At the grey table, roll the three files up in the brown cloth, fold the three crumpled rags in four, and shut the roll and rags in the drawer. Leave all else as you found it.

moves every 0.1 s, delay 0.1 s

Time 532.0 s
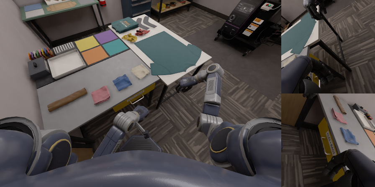C560 R574656344500600500400500509025t515527624i524567626m506567625r490540566l479539560e579620275 L501656294500600500435500424025t515473624i524434625m507433625r490460566l478460559e443624213 E500560

R499508500e500507501 L499508500e500508501
R499514500e500515501 L500514500e500516502
R500518499e500519501 L500519500e500520501
R500522499e500520500 L499523499e500519499
R499524499e500521499 L499525498e500519498
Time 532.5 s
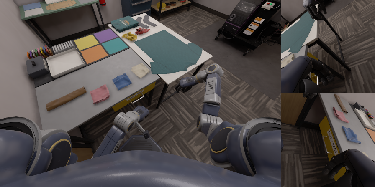C560 R574656344500600500400500509025t515527624i524567626m506567625r490540566l479539560e578620275 L501656295500600500435500424025t515473624i524434625m507433625r490460566l478460559e443624213 E500560

R499521499e500520500 L499521499e500520500
R499519499e500520500 L499519499e500520501
R499519499e500520500 L499519499e500520500
R499518499e500520501 L499519499e500521501
R500519499e500520501 L499520499e500521501
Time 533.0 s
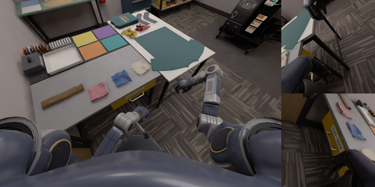C560 R574658344500600500400500509025t515527624i524567626m506567625r490540566l479539560e578620275 L501658295500600500435500424025t515473624i524434625m507433625r490460566l478460559e443624212 E500560

R500520499e500520501 L500520499e500521501
R499519500e500520500 L500520499e501520501
R499518500e501519501 L499519500e501520501
R499518499e501519500 L499518499e500520501
R500519499e500520500 L499519499e500520501
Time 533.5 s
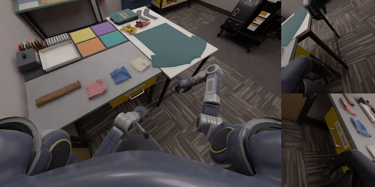C560 R574657345500600500400500509025t515527624i524567626m506567625r490540566l479539560e578620275 L501658295500600500435500424025t515473624i524434625m507433625r490460566l478460559e443624213 E500560

R499518499e500520501 L499519499e500521501
R499516499e500520501 L499517499e500521501
R500512499e501518501 L499513499e500521503
R499507499e501511501 L500507500e500513503
hold
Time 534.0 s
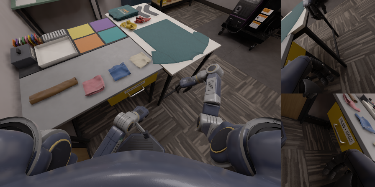C560 R574656344500600500400500509025t515527624i524567626m506567625r490540566l479539560e579620276 L501656294500600500435500424025t515473624i524434625m507433625r490460566l478460559e443624213 E500560

hold
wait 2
L499500499
Rt500499500i500502500m500501500
Rt500491502i500512502m500507501r500499505l500499501
Rt500477502i499523502m500519502r499501524l501497513
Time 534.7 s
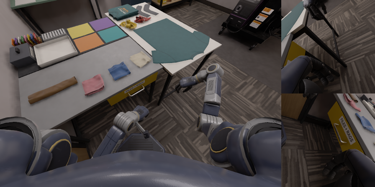C560 R574656344500600500400500509025t515527624i524567626m506567625r490540566l479539560e579620276 L501656295500600500435500424025t515473624i524434625m507433625r490460566l478460559e443625213 E500560

Rt500468500i497532499m499528502r497526549l499509537
Rt500471497m498529499r497556548l495542546
Ri498514497m498520498r499556527l491561528
Rm499510498r500538505l494552503
Rr500518498l499522494
